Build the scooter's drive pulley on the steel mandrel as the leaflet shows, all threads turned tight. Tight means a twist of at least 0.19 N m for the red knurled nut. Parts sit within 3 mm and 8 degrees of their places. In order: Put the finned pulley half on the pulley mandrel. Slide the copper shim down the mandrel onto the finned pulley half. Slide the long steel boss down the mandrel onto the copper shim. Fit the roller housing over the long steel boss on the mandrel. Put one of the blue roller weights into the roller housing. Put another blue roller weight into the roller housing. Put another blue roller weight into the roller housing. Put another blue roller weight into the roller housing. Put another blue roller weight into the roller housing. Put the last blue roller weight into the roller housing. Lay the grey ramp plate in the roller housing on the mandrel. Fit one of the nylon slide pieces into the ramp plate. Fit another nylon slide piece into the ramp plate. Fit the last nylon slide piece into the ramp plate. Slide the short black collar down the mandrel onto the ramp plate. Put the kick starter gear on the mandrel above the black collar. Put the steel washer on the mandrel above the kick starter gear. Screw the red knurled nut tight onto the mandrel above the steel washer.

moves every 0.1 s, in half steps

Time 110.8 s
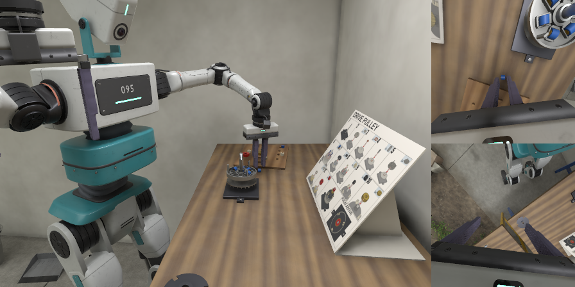C517 R431531355500600501581499558128e367499337 L538607509499600507402500482021e500517565

L501500498487532500500
L500502500493516501500
hold
hold
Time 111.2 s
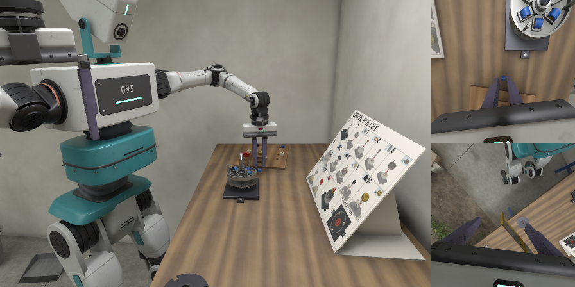C517 R431531355500600501581500558128e367499337 L538607509500600500400500498021e497519569

hold
L499508497500502500500
L498516495
L497520496
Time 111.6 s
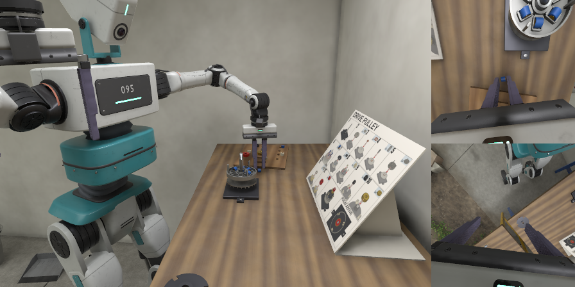C517 R431531355500600501581500558128e367499337 L538609509500600500400500499021e498519568

L498518499
L500510500
hold
L500500500
L500500500500500500479
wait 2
